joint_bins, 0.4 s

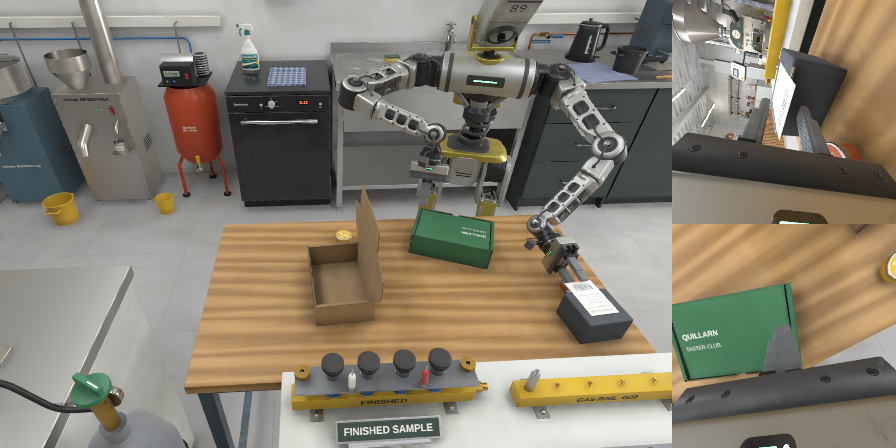R joints 87 40 -104 117 59 -74 84, 439 -132 152, 36 -1 -93, -1 -100 0, 0. L joints 67 32 -122 74 -15 -75 46, 607 308 77, 90 41 -15, -14 -7 -99, 36. Torso joints 479. Base. Camera 1552 -125 883, -77 -20 -61, -26 97 1

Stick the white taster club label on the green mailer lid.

128 128 128 128 128 128 128 3 128 128 128 128 128 128 128 0 128 128 128 128
